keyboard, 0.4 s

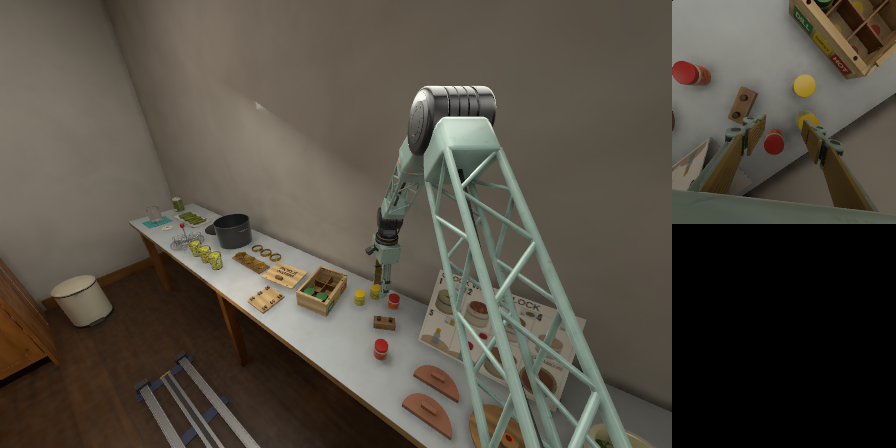R 201 706 781, -1 100 0, -17 0 99, 72. Base. Head 0 27. Camera 830, 0 45 89, 100 0 0

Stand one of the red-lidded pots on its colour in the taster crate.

> d48 f11 s4
